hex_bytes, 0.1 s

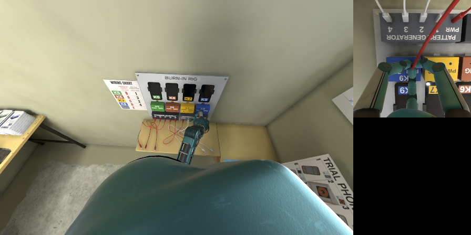R 148 647 442, 4 37 93, -85 -47 23, 5, tips 0 -11 151, 10 6 150, -8 5 149. Base. Head -30 57. Camera 855, 0 84 54, 100 0 0

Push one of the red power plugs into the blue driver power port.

7FA80280E800800800FC37F37FC8087F283281684C7DA7C0800800800800800
